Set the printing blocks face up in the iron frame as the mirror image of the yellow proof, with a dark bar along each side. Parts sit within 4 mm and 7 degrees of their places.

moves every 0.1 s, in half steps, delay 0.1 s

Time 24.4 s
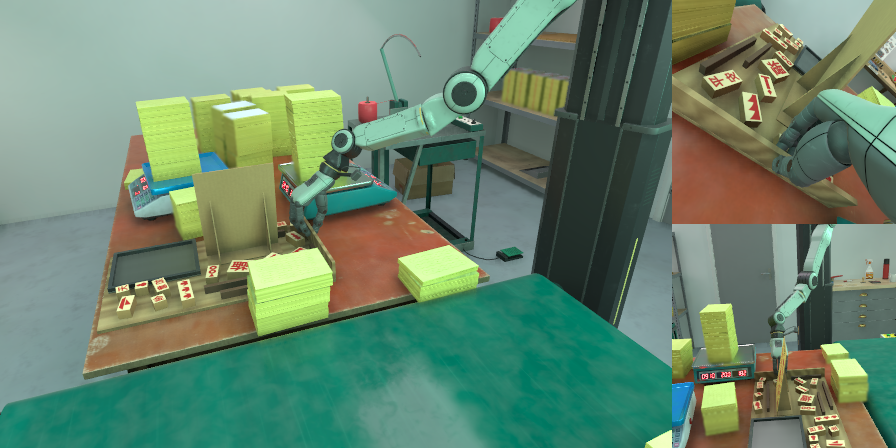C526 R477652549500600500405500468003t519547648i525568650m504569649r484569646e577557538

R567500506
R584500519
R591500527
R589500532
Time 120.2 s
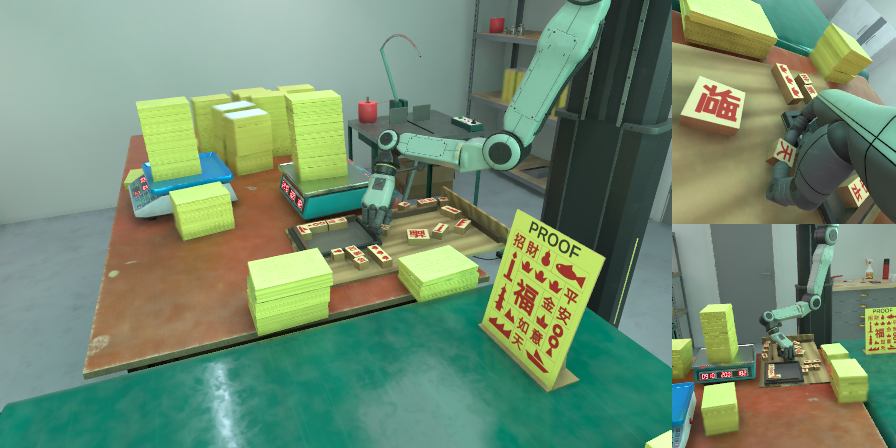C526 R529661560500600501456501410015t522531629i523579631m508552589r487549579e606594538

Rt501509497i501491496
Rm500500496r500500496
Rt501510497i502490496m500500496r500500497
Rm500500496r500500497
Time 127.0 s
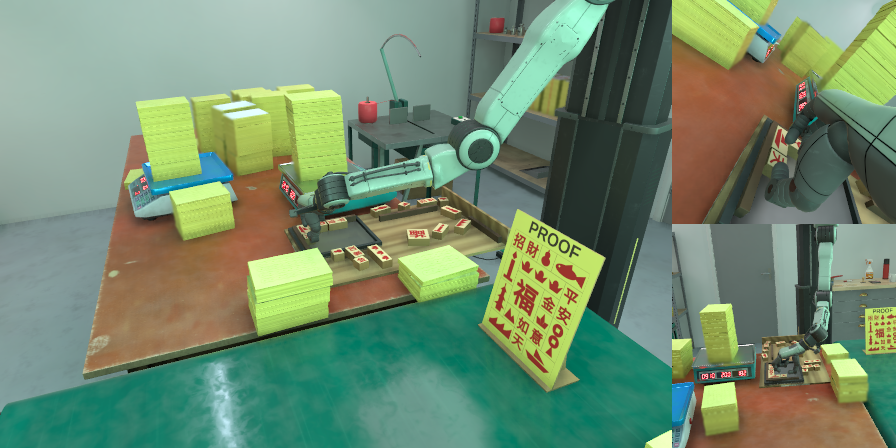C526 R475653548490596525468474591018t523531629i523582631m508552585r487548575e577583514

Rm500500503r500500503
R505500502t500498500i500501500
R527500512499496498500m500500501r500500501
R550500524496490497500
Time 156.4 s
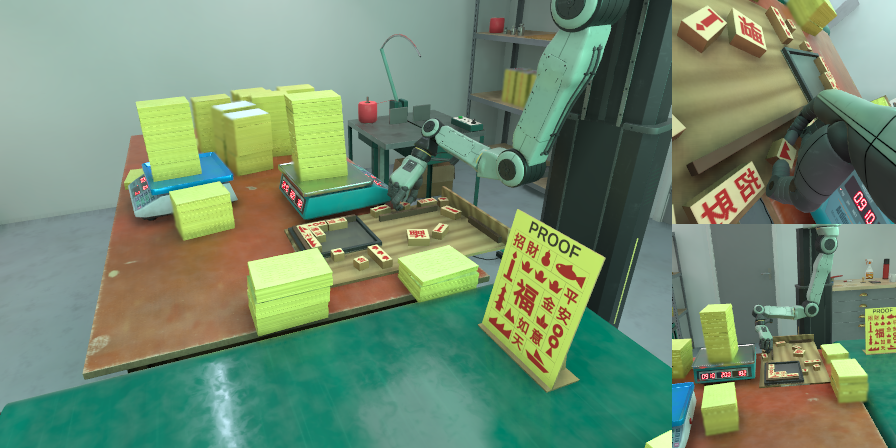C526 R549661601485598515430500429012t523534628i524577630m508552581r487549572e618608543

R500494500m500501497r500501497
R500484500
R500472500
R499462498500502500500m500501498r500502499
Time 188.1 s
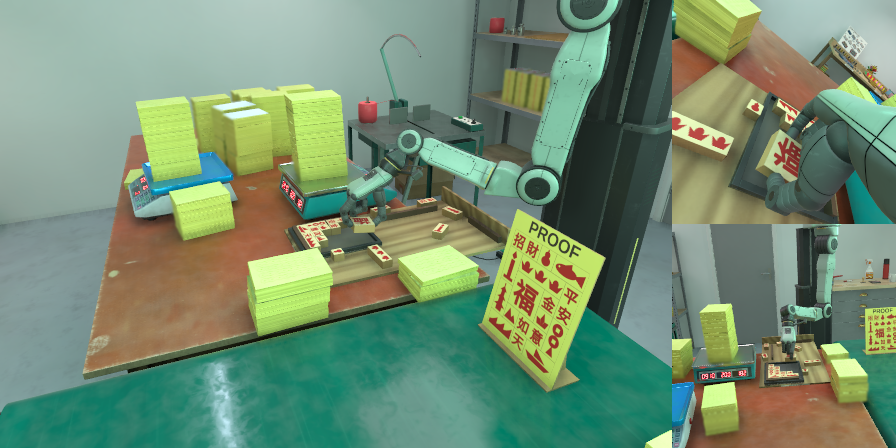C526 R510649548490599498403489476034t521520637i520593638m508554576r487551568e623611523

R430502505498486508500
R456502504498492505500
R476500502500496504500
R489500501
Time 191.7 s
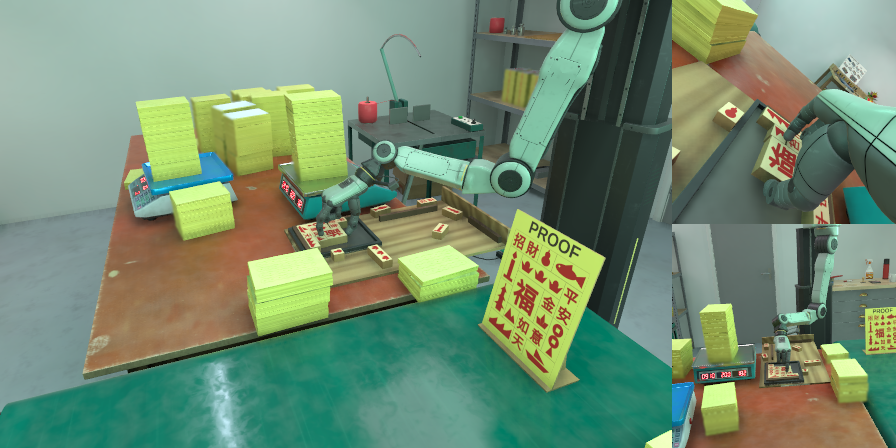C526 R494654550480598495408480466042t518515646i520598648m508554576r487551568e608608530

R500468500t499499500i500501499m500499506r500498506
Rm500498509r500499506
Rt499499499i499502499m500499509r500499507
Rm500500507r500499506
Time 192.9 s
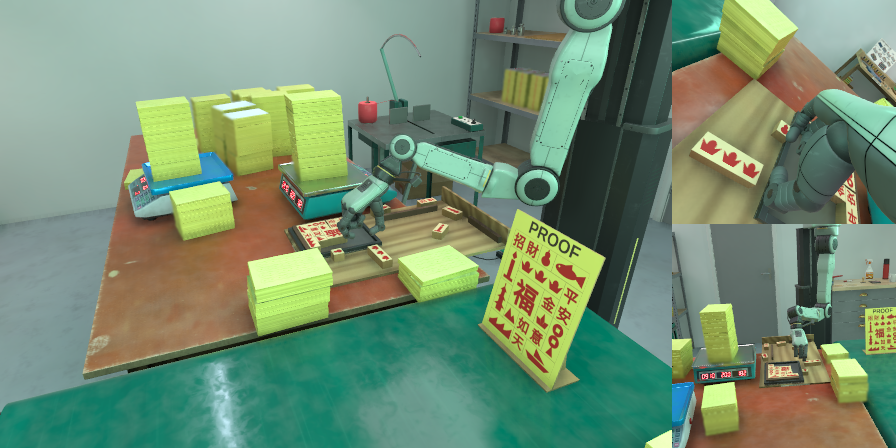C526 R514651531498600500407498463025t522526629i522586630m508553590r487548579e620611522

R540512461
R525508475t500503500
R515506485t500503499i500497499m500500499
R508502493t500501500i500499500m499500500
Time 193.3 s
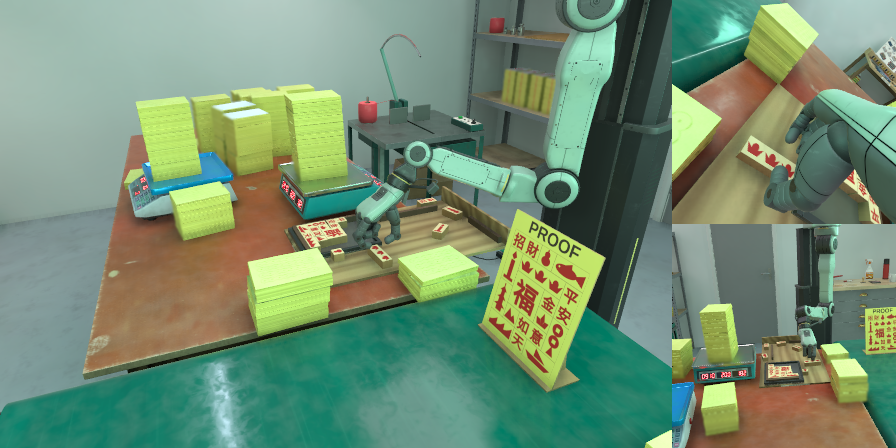C526 R522653523499600500407500462022t522527629i522584631m508553590r487548579e630612519

Rt500501500i500499500
Ri500501500
hold
R500502500m501500500
R500514500
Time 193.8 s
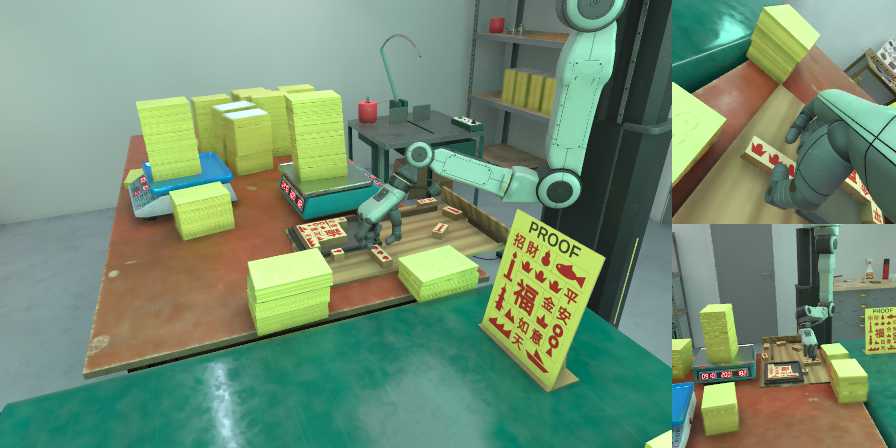C526 R523653522500600500408500462020t522529629i523583630m507553590r487548579e631612519

R500528500499498498500
R500530500
R500524500
R500516500
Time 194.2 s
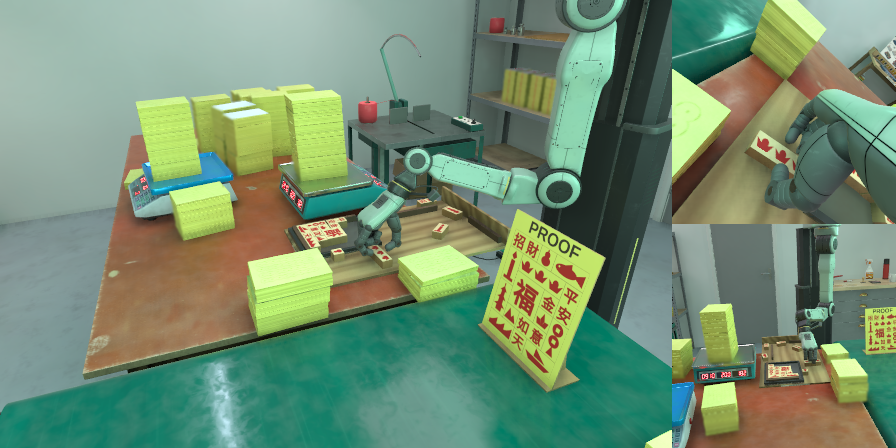C526 R523659522501600500408500461020t522529629i523583630m508553590r487548579e631612519

R500510500
hold
R500502500
Rt500502500i500498500
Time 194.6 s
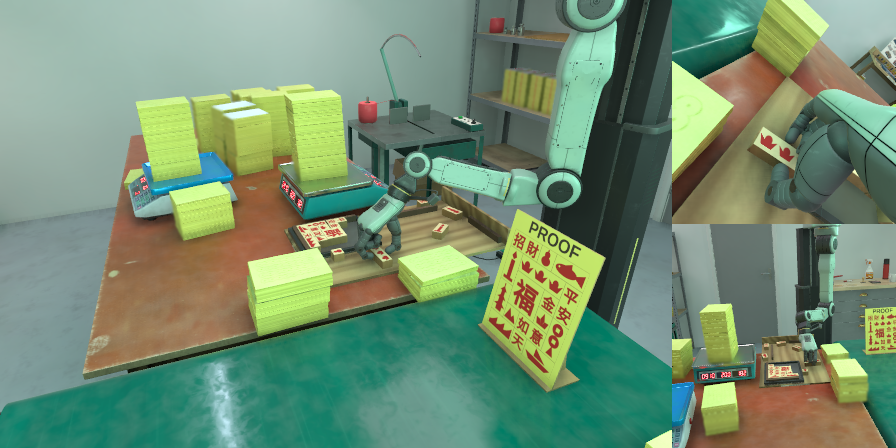C526 R523661522500600500408500461020t522529629i523583630m508553590r487548579e632612519

Rt500505500i500495500
hold
Ri501495500
Rt500497500i500499500
Rt500501499i500497499m500500499r500500499
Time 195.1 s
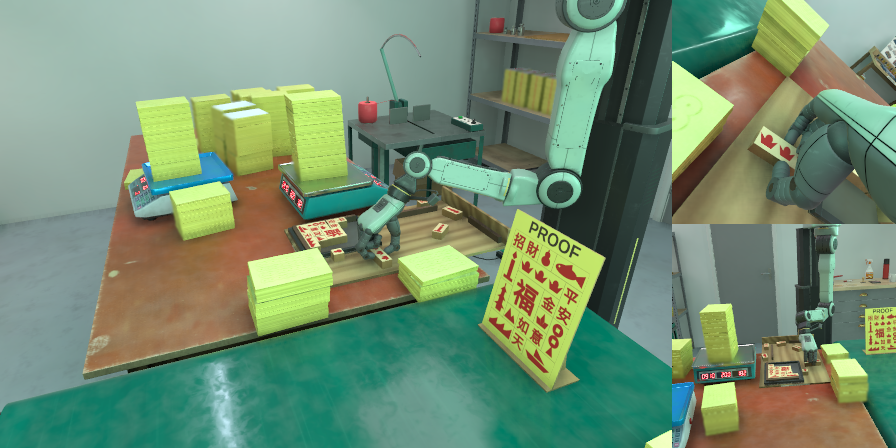C526 R523661522500600500408500461014t522533629i523579631m508553590r487548579e632612519

Rt501506497i501494497m500499496r500500496
Rt501510496i501491496
Rt501508497m500500496r500500496
Rt501509497i502490496m500500496r500500497
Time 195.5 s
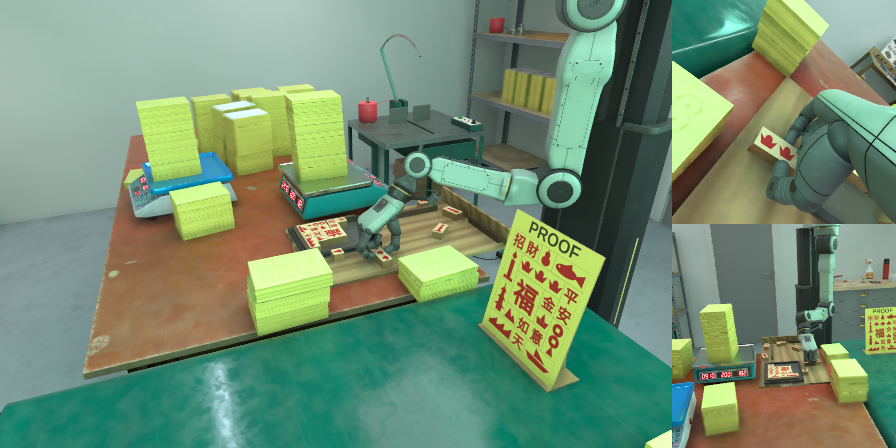C526 R523661522500600500408500461012t522533628i523577630m508552586r487548576e632612519

Rm500500496r500500497
Rm500500496r500501497
Rm500500496r500501497
R500498500
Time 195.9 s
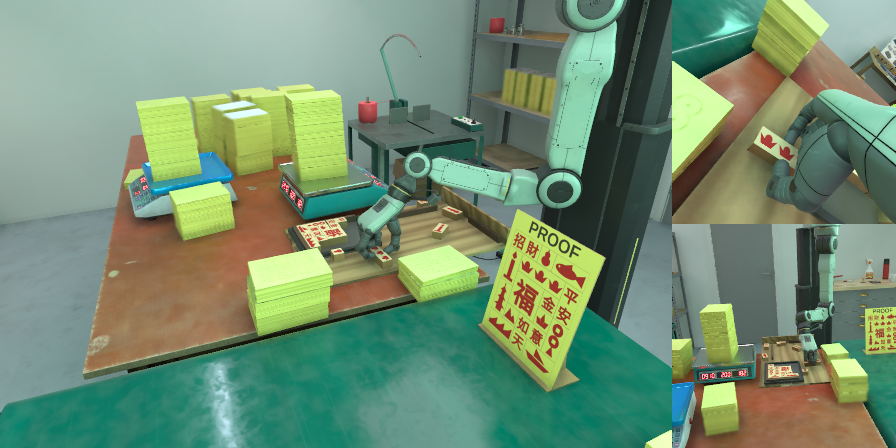C526 R523661522500600500408500461012t523534628i524578630m508552581r487549572e632612519

R500492500m500500497r500501497
R500484500
R500472500m500501498r500501498
R500462500
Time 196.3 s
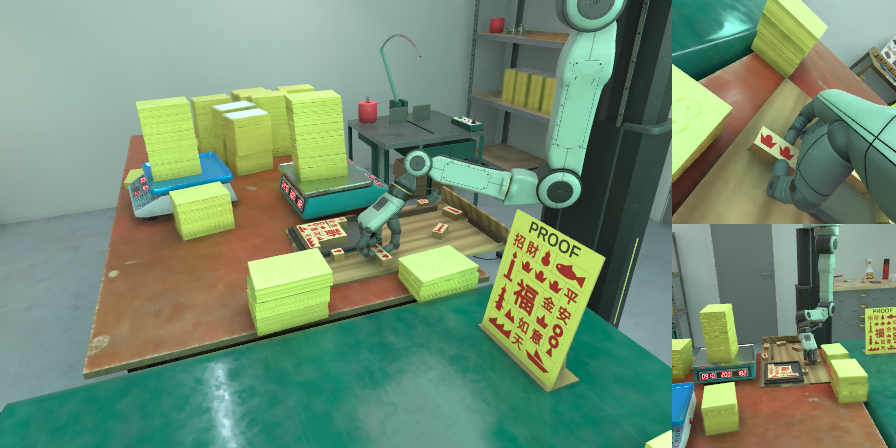C526 R523659522500600500408500461012t523534628i524578630m508552577r487550569e632612519

R500464500m500502499r500502499
R502472499
R500484500
hold
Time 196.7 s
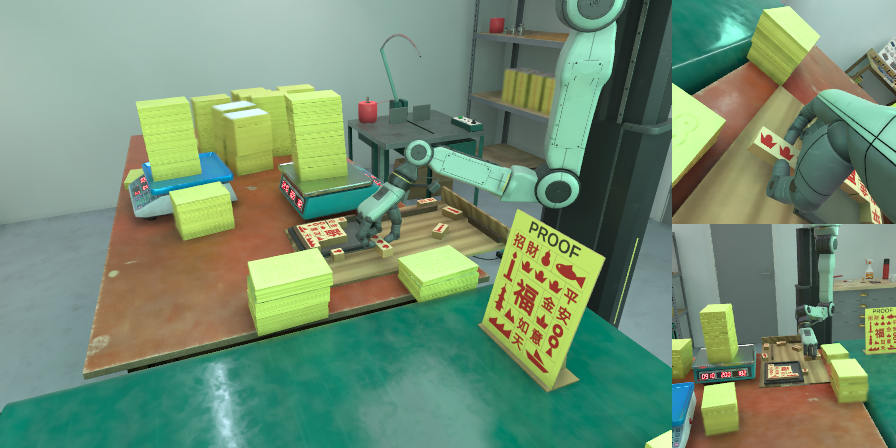C526 R523652522500600500408500461013t523534628i524578630m508554576r487552567e631612519

hold
hold
R502498499
R502490499e502490499
R500476500e502476499
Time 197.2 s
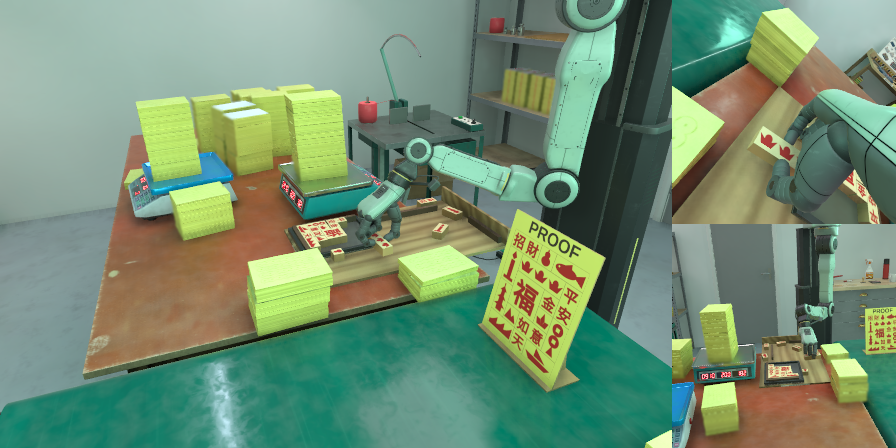C526 R523651522500600500408500461013t523534628i524578630m508554576r487552567e630612519

R500462500e500464500
R500452500e500460500
R500450500e498458501
R499454498e500458500
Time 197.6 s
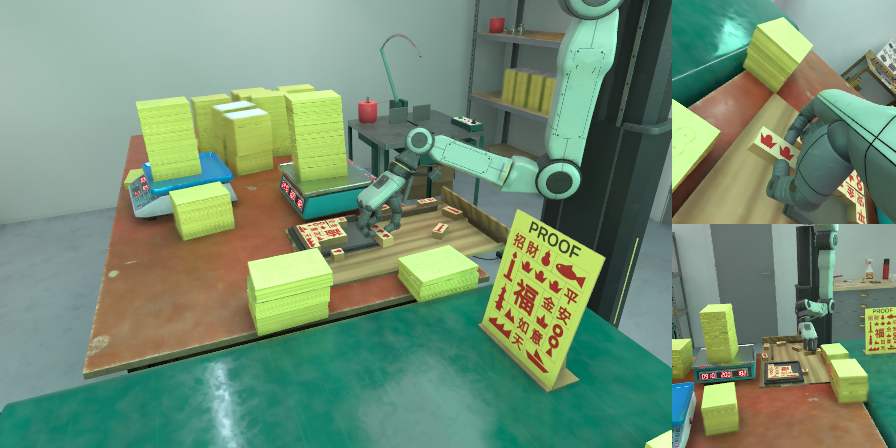C526 R523643522500600500408500461013t523534628i524578630m508554576r487552567e630605519

R499458498e500458500
R500460500e500458500
R500458500e500458500
R500458500e500458500
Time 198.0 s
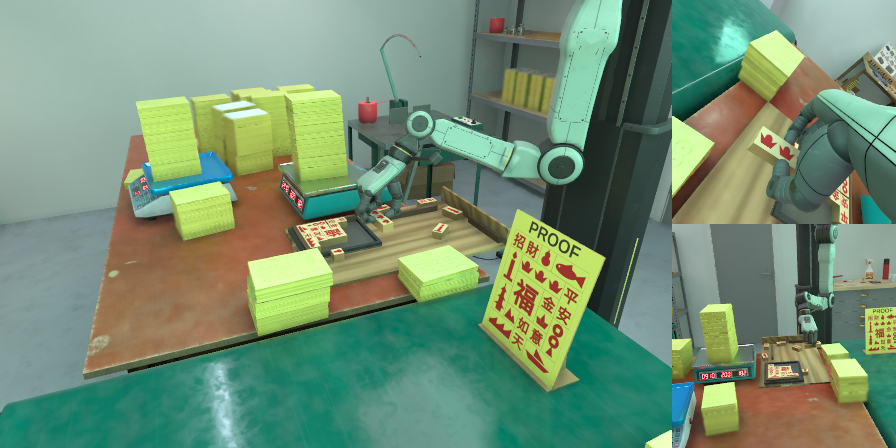C526 R523633522500600500408500461013t523534628i524578630m508554576r487552567e630595519

R500466500e502458499
R500480500e504468500
hold
hold
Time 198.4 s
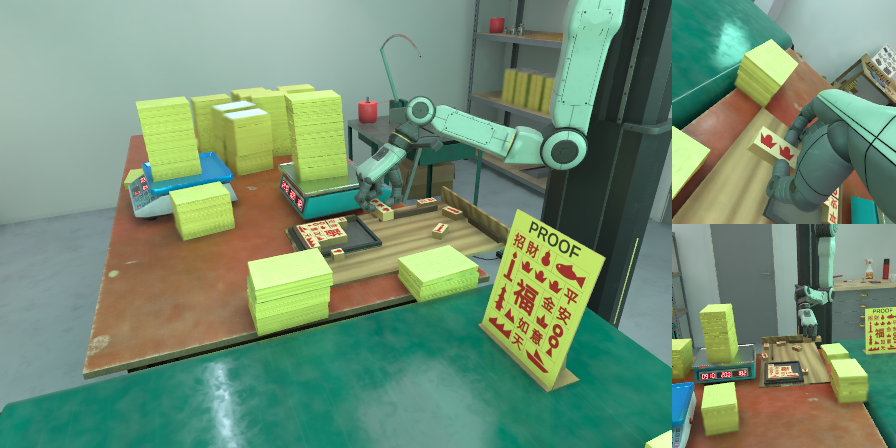C526 R523626522500600500408500461013t523534628i524578630m508554576r487552567e630587519

hold
hold
R492506511500528500500
R488514523501556497500
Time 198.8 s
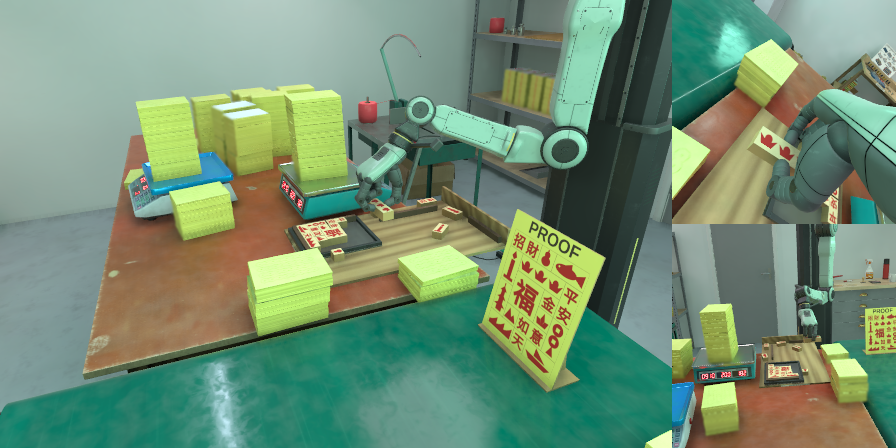C526 R523626522500600500408500461013t523534628i524578630m508554576r487552567e630586519

R489516525502564495500
R488516523502564495500
R486516524501564497500
R485516527501564497500
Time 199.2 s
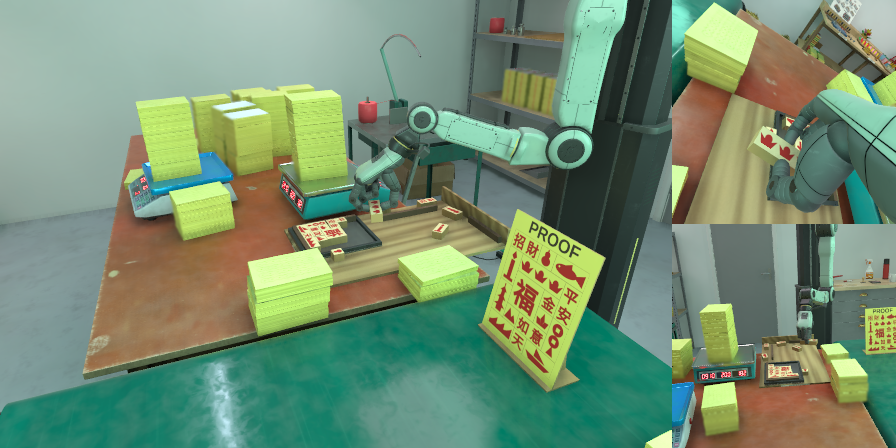C526 R520629527504600499400504505013t523534628i524578630m508554576r487552567e632586519

R487516526500564496500
R487518526500566496500
R485518527500566496500
R485518527498568497500
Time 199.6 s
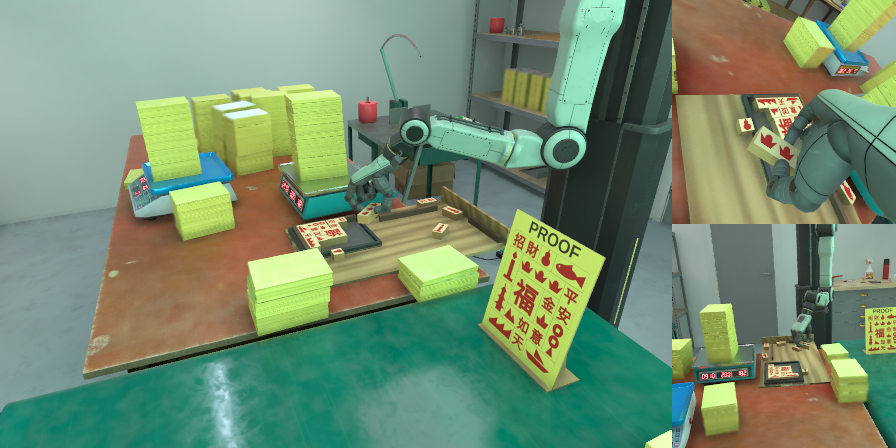C526 R517633533506600495415507552013t523534628i524578630m508554576r487552567e627586519

R485516527498570497500
R486516528498568497500
R486518528496568497500
R486518528496570497500
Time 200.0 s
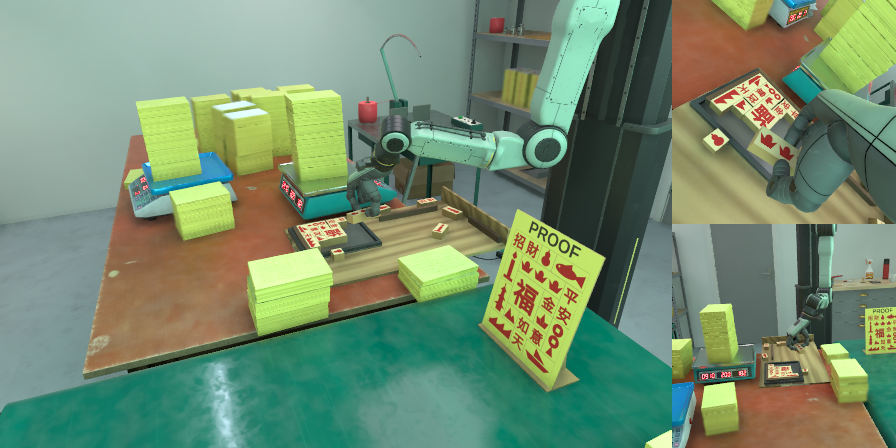C526 R514637539504599490453511588013t523534628i524578630m508554576r487552567e616585519

R488516527496568497500
R487516526495568498500
R487518526496568500500
R488518527496568500500
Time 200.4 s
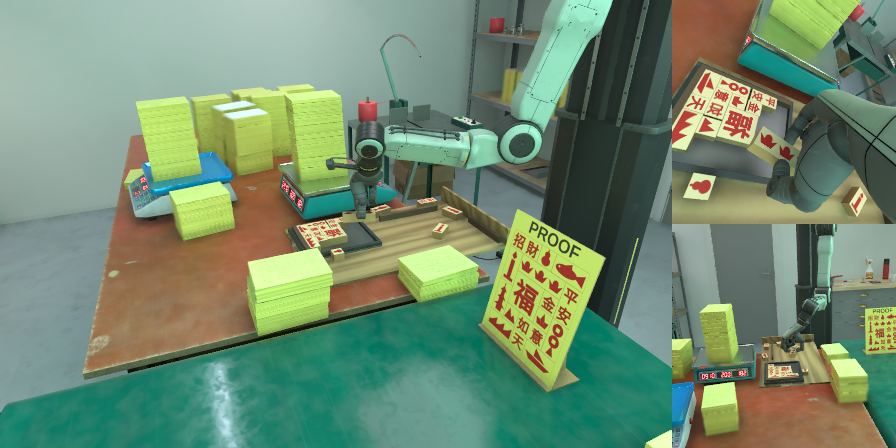C526 R511642545499599485504515599013t523534628i524578630m508554576r487552567e601582520

R490516526496568500500
R490516526495568503500
R490516526495568503500
R489516525497568502500
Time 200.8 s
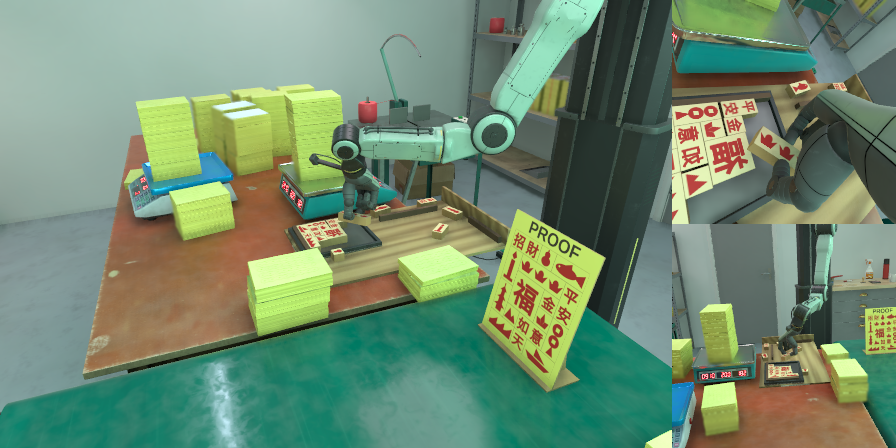C526 R508646550489598484553519582013t523534628i524578630m508554576r487552567e587576523

R488516523497566502500
R489514522497558504500
R493510516499544503500
R496506509499530503500
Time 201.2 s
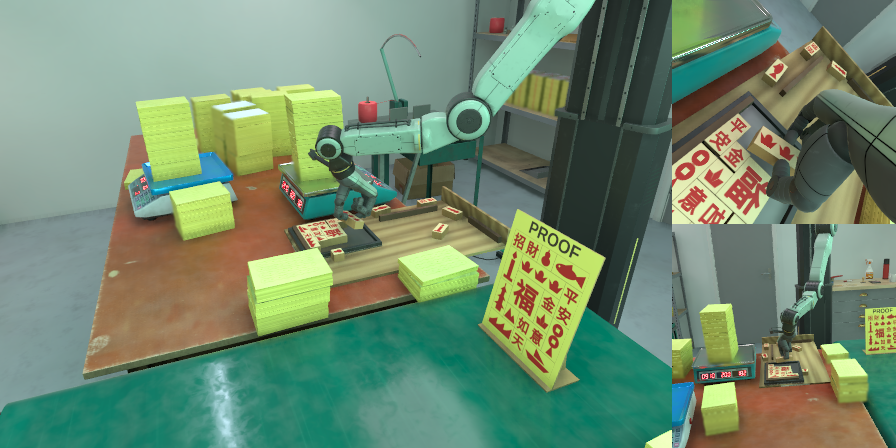C526 R505650556480597490586522546013t523534628i524578630m508554576r487552567e575569529

R497502506498518501500
R499500503
hold
hold
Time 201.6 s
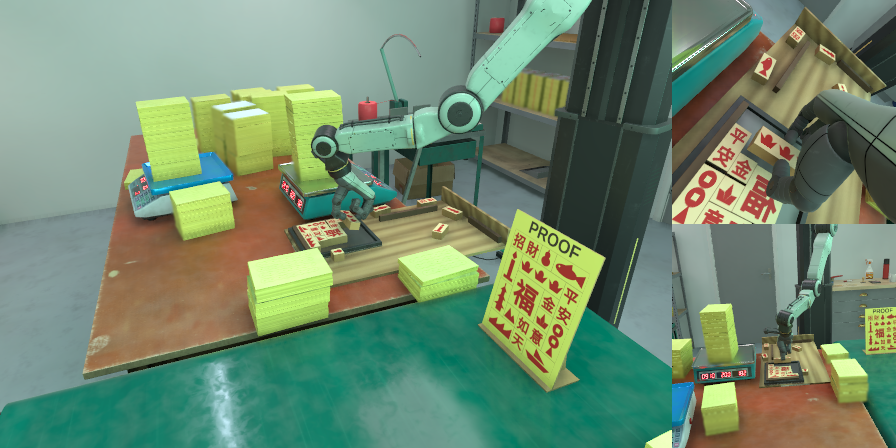C526 R505651558478597492592523532013t523534628i524578630m508554576r487552567e572566531

hold
R500512500505498509500
R502526499507496517500
R503528498505496513500
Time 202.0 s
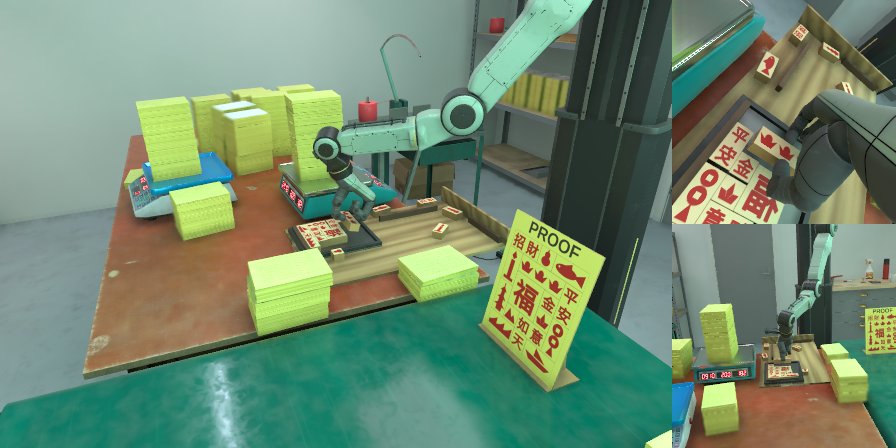C526 R504653558474596494590526534013t523534628i524578630m508554576r487552567e573567530

R500522500
R498518501
R498516501
R497508502
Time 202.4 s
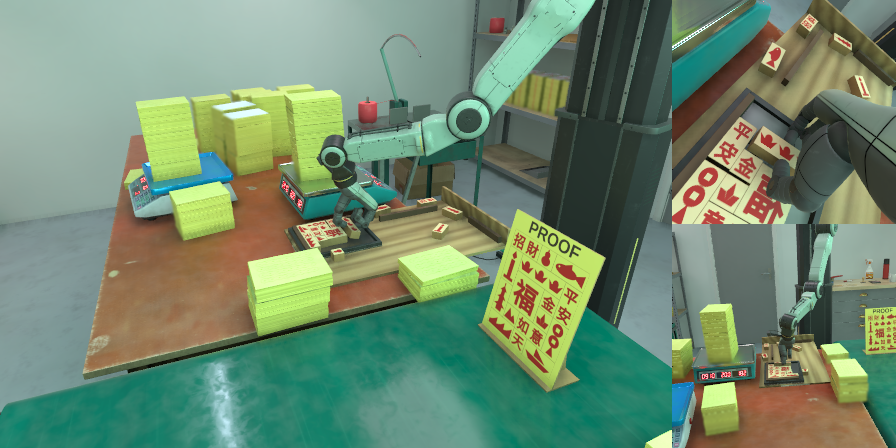C526 R504658558470595495589530535013t523534628i524578630m508554576r487552567e576570529

R495502503
R492498502
R492498502
hold
